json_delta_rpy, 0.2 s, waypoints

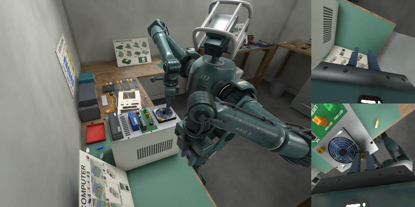R 308 49 273, 0 -1 -100, -40 -92 0, 16. L 400 390 326, 0 0 -100, -14 99 0, 27. Base. Camera 607 616 759, -30 -74 -60, -93 36 2

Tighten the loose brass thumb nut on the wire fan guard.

{"right": {"position": {"x": 0.3, "y": -1.3, "z": -0.7}, "rotation": {"roll": -0.1, "pitch": -0.1, "yaw": -29.1}, "grip": 0.09}, "left": {"position": {"x": 0.0, "y": 0.0, "z": -0.1}}, "base": {"forward": 0.1, "left": 0.1, "turn_left": 0.0}}
